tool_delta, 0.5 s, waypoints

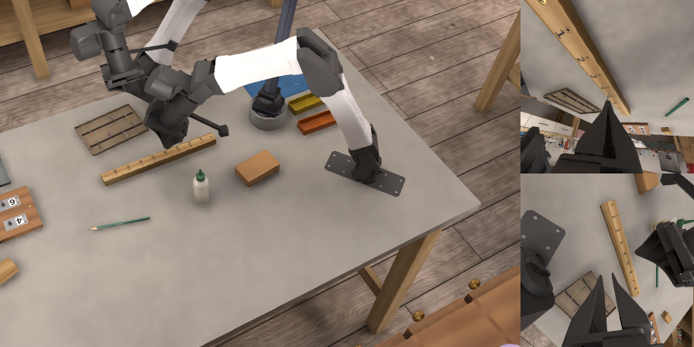R -210 1070 1051, 27 86 -43, 30 -50 -82, 16. L -161 1117 941, -54 84 3, -7 0 -100, 0. Camera 1178, 5 79 61, 100 -6 0

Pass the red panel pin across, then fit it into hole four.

R500501500500500500500 L501500502500501500499
